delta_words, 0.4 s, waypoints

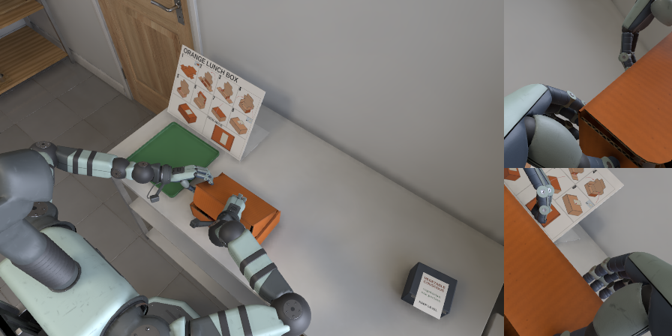R -67 1016 543, -7 96 29, 39 -24 89, 62, tips 13 1 104, 18 76 105, 3 76 105, -10 76 102. L -159 1023 638, 65 75 -12, -75 61 -25, 44, tips 12 -11 104, 18 -69 105, 3 -66 105, -11 -63 102. Base. Camera 1166, 0 82 57, 100 0 0

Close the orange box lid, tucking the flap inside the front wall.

R right 8 down 16 away 10 tipnear 2 tipleft 1 close 14t500503500i499500500m500500500r500500500 L away 1 tipaway 0 open 5t501502500i500500500m500496500r500492500 B500500500
